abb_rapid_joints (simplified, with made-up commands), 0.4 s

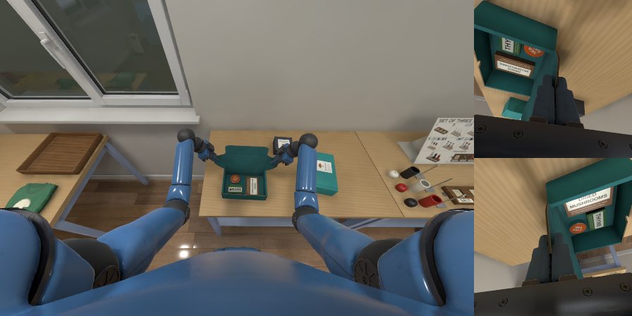R joints 11 20 88 31 -104 -78, 572 -195 181, 12 49 -87, -97 24 0, 7. L joints 1 24 83 30 -101 -76, 590 113 181, 7 -49 -87, 99 14 0, 6. Torso joints 824. Base. Head 0 55. Camera 103 0 889, 57 0 -82, 0 -100 0
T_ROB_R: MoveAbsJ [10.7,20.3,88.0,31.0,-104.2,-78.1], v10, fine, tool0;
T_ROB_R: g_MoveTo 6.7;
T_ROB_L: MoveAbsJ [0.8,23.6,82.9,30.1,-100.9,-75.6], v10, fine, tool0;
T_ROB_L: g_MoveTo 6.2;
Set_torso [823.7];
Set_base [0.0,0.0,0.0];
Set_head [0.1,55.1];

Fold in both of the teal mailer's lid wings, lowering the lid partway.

T_ROB_R: MoveAbsJ [9.9,14.4,96.5,28.9,-99.4,-64.3], v100, fine, tool0;
T_ROB_R: g_MoveTo 6.4;
T_ROB_L: MoveAbsJ [-0.4,16.9,93.2,27.5,-96.7,-61.2], v150, fine, tool0;
T_ROB_L: g_MoveTo 4.3;
